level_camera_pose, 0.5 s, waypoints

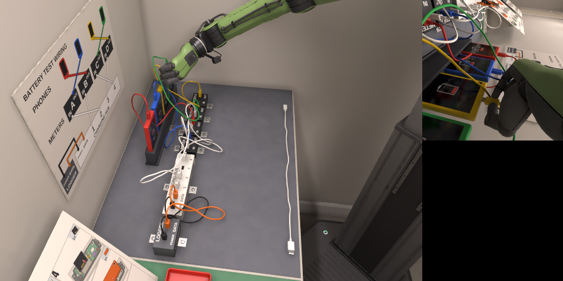R -161 652 881, -88 47 5, -9 -7 -99, 2, tips 17 34 106, 18 57 108, 7 45 63, -10 43 56. Base. Camera 824, 0 73 69, 100 0 0
R460663470412547505491493401002t500500500i500500500m500500500r500500500 B500500500

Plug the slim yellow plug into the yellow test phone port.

R460663471412547505491493401000t502510495i502490494
